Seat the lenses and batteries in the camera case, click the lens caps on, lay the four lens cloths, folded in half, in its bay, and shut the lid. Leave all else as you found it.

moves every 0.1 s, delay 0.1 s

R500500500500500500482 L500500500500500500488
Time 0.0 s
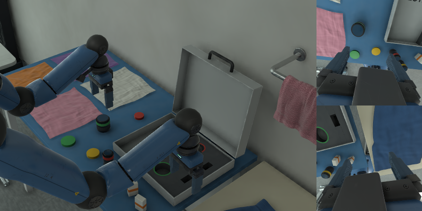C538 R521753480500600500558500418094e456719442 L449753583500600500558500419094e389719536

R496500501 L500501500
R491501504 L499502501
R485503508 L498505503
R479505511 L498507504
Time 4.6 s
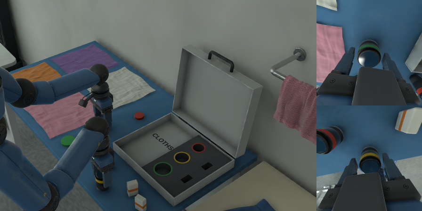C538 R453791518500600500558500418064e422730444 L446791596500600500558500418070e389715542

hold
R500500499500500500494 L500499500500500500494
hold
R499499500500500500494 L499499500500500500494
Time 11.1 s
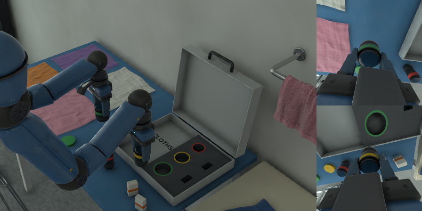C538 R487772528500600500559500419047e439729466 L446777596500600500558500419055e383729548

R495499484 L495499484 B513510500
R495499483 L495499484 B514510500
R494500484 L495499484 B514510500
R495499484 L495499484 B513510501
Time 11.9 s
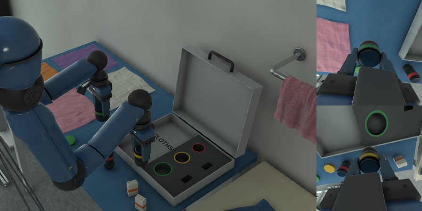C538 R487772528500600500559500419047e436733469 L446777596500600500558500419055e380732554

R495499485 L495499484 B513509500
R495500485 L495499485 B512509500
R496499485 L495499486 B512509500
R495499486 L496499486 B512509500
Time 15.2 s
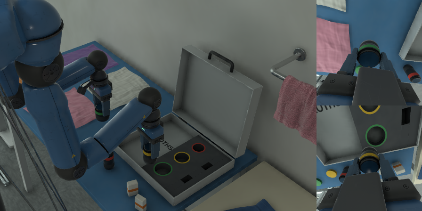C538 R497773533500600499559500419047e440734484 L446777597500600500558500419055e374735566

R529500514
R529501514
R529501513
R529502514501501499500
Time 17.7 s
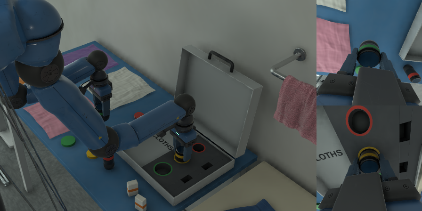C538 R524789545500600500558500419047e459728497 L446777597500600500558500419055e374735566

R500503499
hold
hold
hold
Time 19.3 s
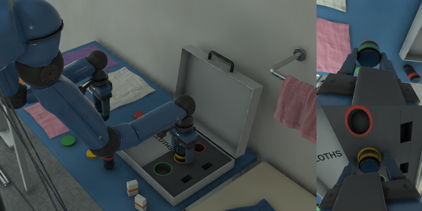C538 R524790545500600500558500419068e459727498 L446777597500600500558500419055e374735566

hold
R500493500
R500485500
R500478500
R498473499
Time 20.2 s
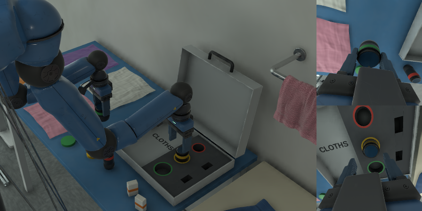C538 R517773545501600501558500419068e454730495 L446777597500600500558500419055e374735566

R456500497
R457501497
R457500497
R458500498
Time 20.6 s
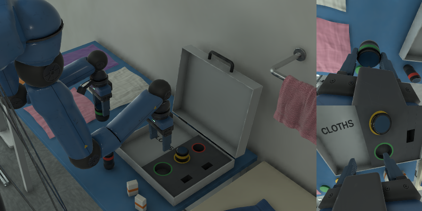C538 R498773544501600501558500418068e442734488 L446777597500600500558500419055e374735566

R458500497
R457500497
R457500497
R457500497
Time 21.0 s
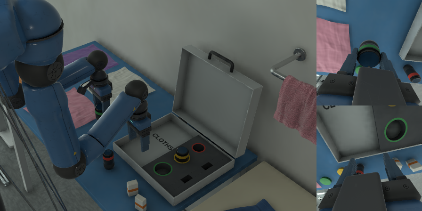C538 R479773543501600501558500418068e432735479 L446777597500600500558500419055e374735566

R457500497
R459503497
R466514498
R476525499
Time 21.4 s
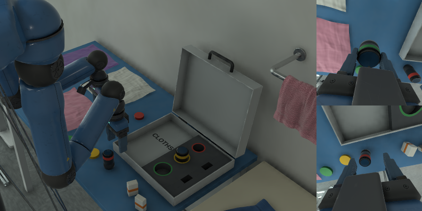C538 R461774542501600501558500419068e428735471 L446777597500600500558500419055e374735566

R487529499
R496528500
R500523500
R500516500
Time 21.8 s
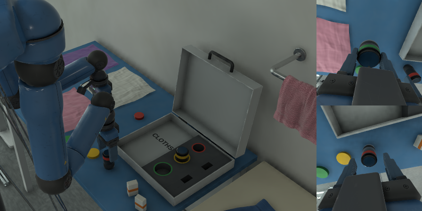C538 R456786542500600500558500419068e427735468 L446777597500600500558500419055e374735566

R500508500
hold
hold
hold
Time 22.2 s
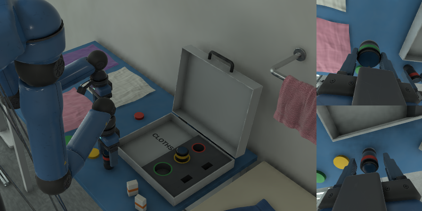C538 R456790542500600501558500419068e426735467 L446777597500600500558500419055e374735566

R500500500500500500494
hold
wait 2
R500500499500500500494
hold
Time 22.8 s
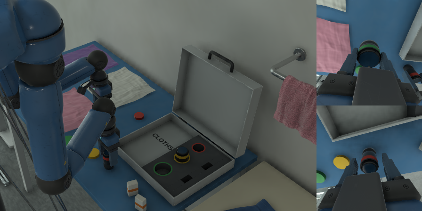C538 R456790542500600501558500419056e426735467 L446777597500600500558500419055e374735566

R500499500500500500494
hold
R499500500500500500494
hold
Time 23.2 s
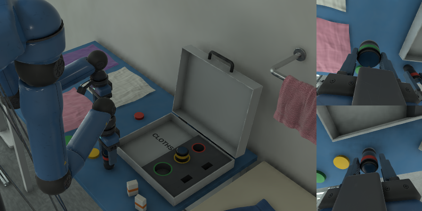C538 R456790542500600501558500418044e427735468 L446777597500600500558500419055e374735566

R500500500500500500494
hold
R500499500500500500494
hold
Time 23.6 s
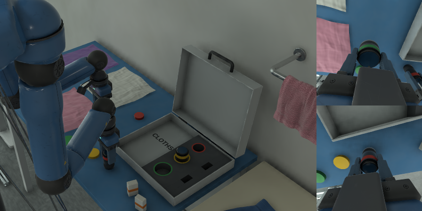C538 R456790542500600500558500419040e427735468 L446777597500600500558500419055e374735566

hold
hold
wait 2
R500493499
R500485499
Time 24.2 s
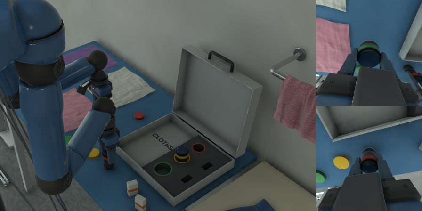C538 R456788542500600501558500419039e427735468 L446777597500600500558500419055e374735566

R500478499
R502472501
R510469504499500500500
R520471507
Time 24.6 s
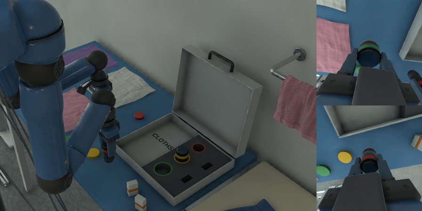C538 R458777542500600500558500419039e428735471 L446777597500600500558500419055e374735566

R531482511
R538493514
R541498515
R541498515
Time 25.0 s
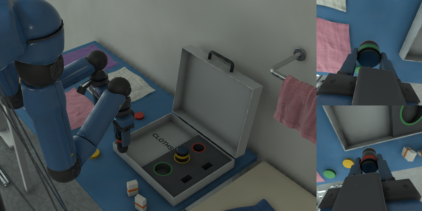C538 R474772548499600500558500419039e434735482 L446777597500600500558500419055e374735566

R540497515
R540497515
R541498515
R541498515
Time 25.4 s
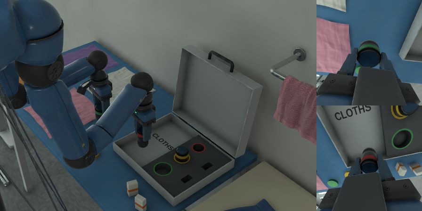C538 R492772555500600500558500419039e444732494 L446777597500600500558500419055e374735566

R540497515
R541497515
R541497515
R540497513
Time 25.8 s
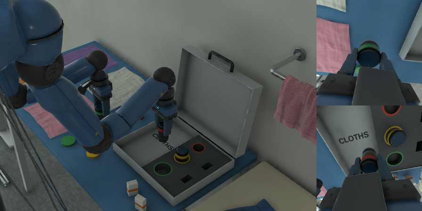C538 R511771561500600500558500419039e457726504 L446777597500600500558500419055e374735566

R541498508
R542499502
R542500495
R539503489
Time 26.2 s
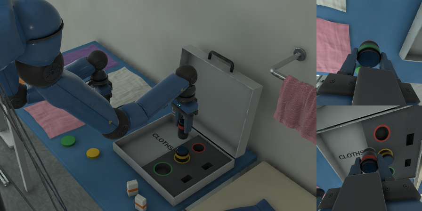C538 R530771562500600500558500419039e470718510 L446777597500600500558500419055e374735566

R531509488
R521514491
R510516496
R503514499
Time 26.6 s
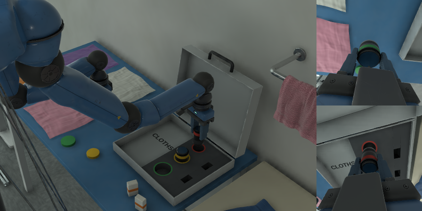C538 R540777558500600500558500419039e476714510 L446777597500600500558500419055e374735566

R499508500
hold
hold
hold
R500501499
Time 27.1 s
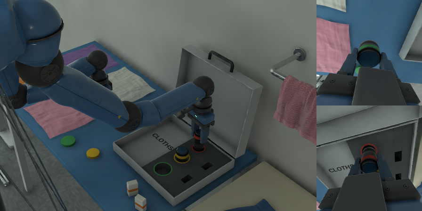C538 R540779558500600500558500419039e476714510 L446777597500600500558500419055e374735566

R500503500
R500504500
R499505500
R499507500
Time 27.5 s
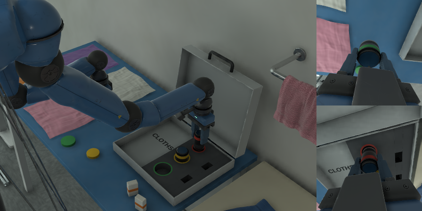C538 R540781558500600500558500419039e476714510 L446777597500600500558500419055e374735566

R500509500
R500509500
R500509499
R500508500
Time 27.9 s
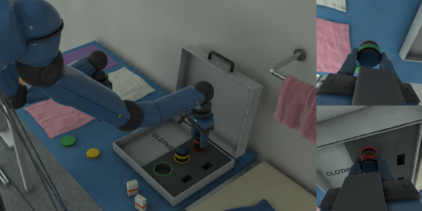C538 R540786558500600500558500419039e477713511 L446777597500600500558500419055e374735566

R500506500
R500504500
R500503500
hold
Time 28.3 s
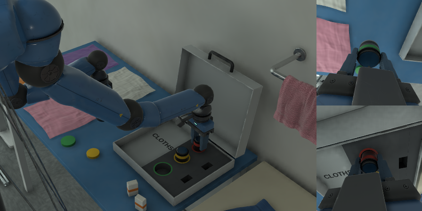C538 R540788558500600500558500419039e478713511 L446777597500600500558500419055e374735566

hold
hold
R499502499500500500517
hold
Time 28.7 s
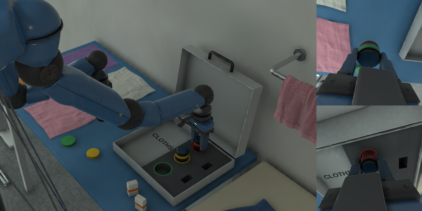C538 R540788558500600500558500419039e477713511 L446777597500600500558500419055e374735566

hold
hold
R500500500
hold
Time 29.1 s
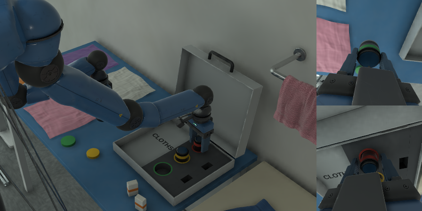C538 R540789558500600500558500419056e477713511 L446777597500600500558500419055e374735566

hold
R499498500
hold
R500498500
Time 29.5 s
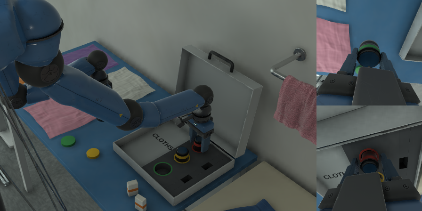C538 R540788558500600500558500419056e477713511 L446777597500600500558500419055e374735566

hold
hold
hold
R500493499 L503499496
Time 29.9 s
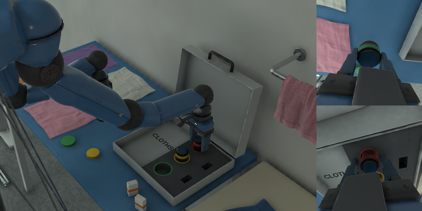C538 R540788558500600500558500419056e477713511 L446777597500600500558500419055e374735566

R500485499 L507499491
R499477500 L512498487
R499472498500501501500 L515498484
R495472489500505501500 L518499480
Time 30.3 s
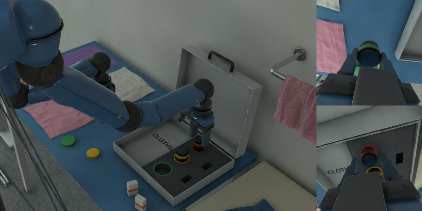C538 R540779558500600500557500418056e476714510 L451777591500600500558500419055e377735566

R491475479500509500500 L522498476
R488485470500512500500 L523498474
R486496465500515500500 L522498475
R485501464500516500500 L522498475
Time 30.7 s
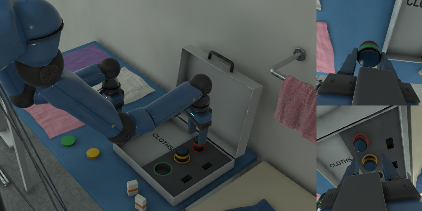C538 R535772546500600500542500409056e469722502 L461777580500600500558500419055e384734566

R485501464500516501500 L523498475
R485501464500515501500 L523498475
R485501464499515500500 L523498476
R486500465499516500500 L523498475
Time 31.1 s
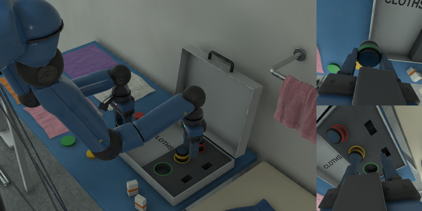C538 R528772530500600500519500402056e459729492 L471776569500600500558500419055e392732564

R486500465500516500500 L523498475
R485501464500515500500 L523498475
R485501464499515501500 L523498475
R485500465499515501500 L523498475
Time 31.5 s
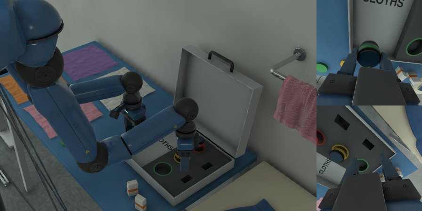C538 R521772514500600500495500400056e450733484 L481776558500600500558500419055e402728561

R485500465500515500500 L523498476
R485501465500516500500 L523498476
R485501465499516500500 L522498475
R485500464499515500500 L522498475
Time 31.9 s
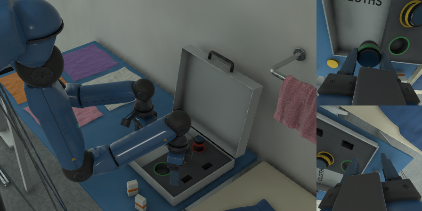C538 R514773499500600500471500404056e440735478 L491776547500600500558500419055e412723557

R485500464500515500500 L523498475
R486501465500516500500 L523498475
R486501466500515500500 L522499476
R487500470499513500500 L519503480
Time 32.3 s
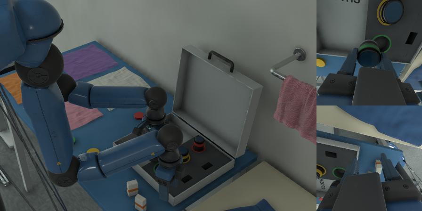C538 R508773483500600501449501414056e431736475 L501776535500600500558500419055e423715551

R489500475499511500500 L514507485
R492500481500509500500 L508510492
R494499486500506500500 L503510497
R497500493 L500505499
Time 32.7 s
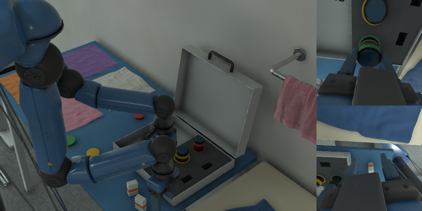C538 R504773474500600501438501422056e427735475 L506780531500600500558500419055e428710549

R499500498
hold
L500499500
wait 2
L500500500
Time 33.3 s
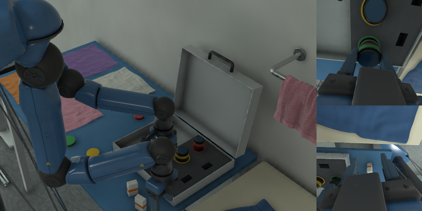C538 R504773474500600501438501422056e427735475 L506781531500600500558500419055e428710549

L500502500
L500504500
L500506500
L500507500
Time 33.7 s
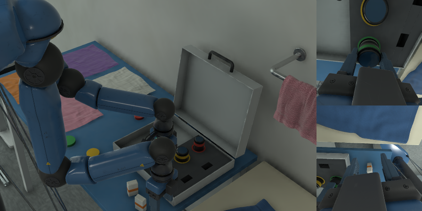C538 R504773474500600500438501422056e427735475 L506783531500600500558500419055e429709549

L500508500
L500508500
L500508500
L500508500
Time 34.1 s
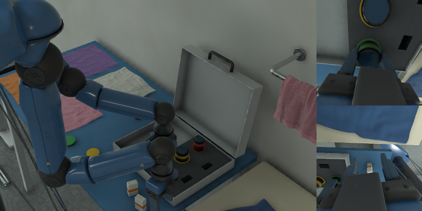C538 R504773474500600500438501422056e427735475 L506787531500600500558500419055e430708548

L499507500
L500504500
L500502500
hold
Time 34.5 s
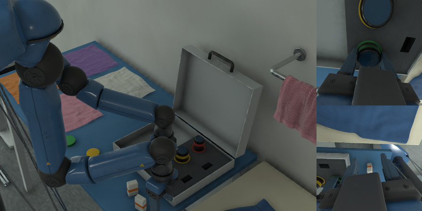C538 R504773474500600501438501422056e427735475 L506790531500600500558500419055e431707548

hold
L500502500500500500521
hold
hold
hold
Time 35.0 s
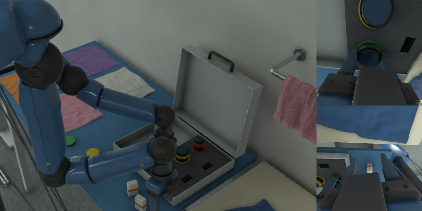C538 R504773474500600501438501422056e427735475 L506790531500600500558500419065e432707548

L500499500
hold
hold
L500498500
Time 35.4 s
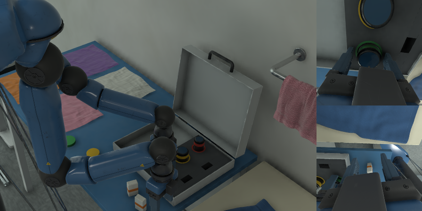C538 R504773474500600501438501422056e427735475 L506790531500600500558500419076e431707548

hold
L500499500
hold
hold
R498500502500501500494 L499493500
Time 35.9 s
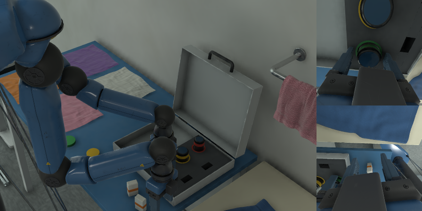C538 R504773474500600501438501422056e427735475 L506790531500600500558500419076e431707548

R496500504 L499485500
R495501505 L499478501
R494501506500500500494 L496476502
R492501508 L484480508
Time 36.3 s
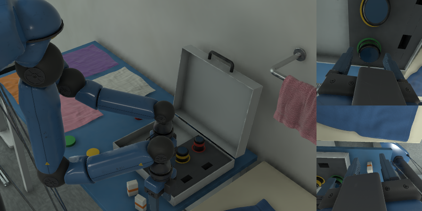C538 R502773476500600500437500422046e425735475 L505782531500600500558500419076e428711549

R490502510 L471488514
R490502511 L463496517
R490501511 L461501518
R489501510 L461504518
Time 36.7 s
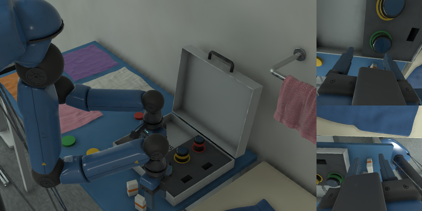C538 R498774480500600500437500422046e420735474 L493778537501600500558499419076e412723554

R490502510 L461505518
R491502510 L461505518501500501500
R491502510 L462504518
R490502510 L462504518
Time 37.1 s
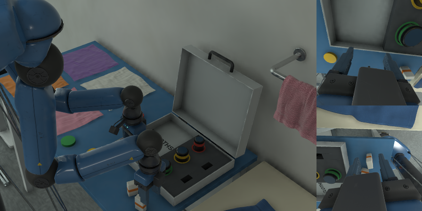C538 R494775485500600500437500422046e416735473 L476779546500600500558500419076e395731559

R490502511499500500500 L462504518
R490502511 L462504518
R491503510 L462503518
R492506508 L462503518
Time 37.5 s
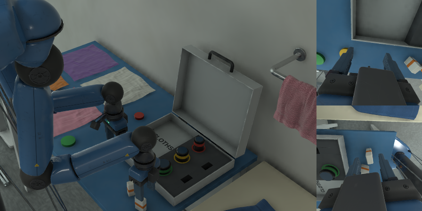C538 R490776489500600499437499422046e413734471 L459781554500600500558500419076e378735562

R493509507 L462504517
R494511506 L462504517
R496512504 L462504518
R498514502 L462504518
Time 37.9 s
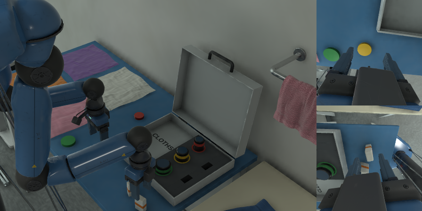C538 R487781492500600499437500422046e411733469 L442783562500600500558500419076e360735563

R499514501 L462504517
R500514500 L463503517
R500513500 L463503517
R500512500 L468503515
